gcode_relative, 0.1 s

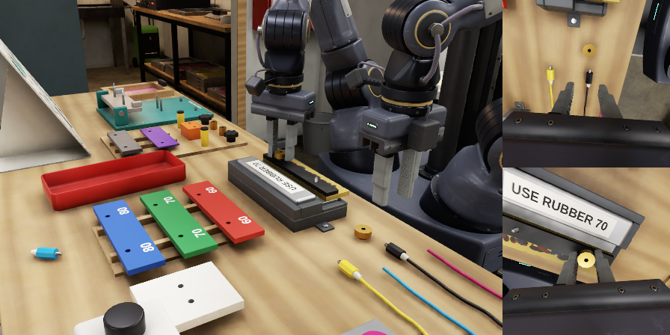R 341 -73 925, 0 0 -100, 48 -88 0, 26. L 334 207 961, 0 0 -100, -100 -3 0, 38. Base. Camera 786 613 1243, -44 -80 -40, -88 48 1

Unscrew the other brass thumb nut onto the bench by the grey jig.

T1 G91 G1 X0.0 Y0.0 Z0.0 A0.0 B0.0 C0.0 S37.7
